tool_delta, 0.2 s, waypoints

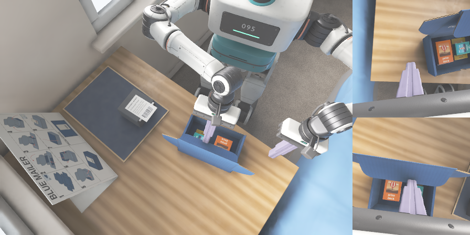R 70 747 214, -14 94 -31, -91 0 41, 0. L 296 769 164, -26 96 -13, -88 -19 44, 0. Base. Camera 932, -4 93 37, 100 5 0

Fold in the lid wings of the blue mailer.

R485501476500500500501 L514499498496493499500 B500500500
